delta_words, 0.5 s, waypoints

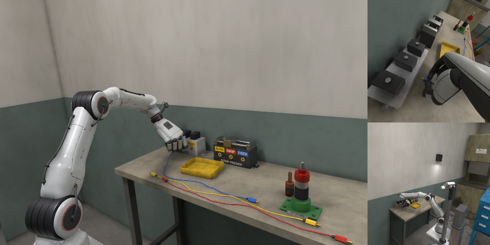R -71 464 1241, 5 96 28, 76 15 -63, 0, tips 26 52 154, 27 79 157, 9 64 90, -14 60 80, -31 59 73. Base. Camera 1355, -2 24 97, 100 8 0

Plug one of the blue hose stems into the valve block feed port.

R right 11 away 14 tipaway 0 open 1t501510494i502490494m500500499r500500500l501500500 B500500500
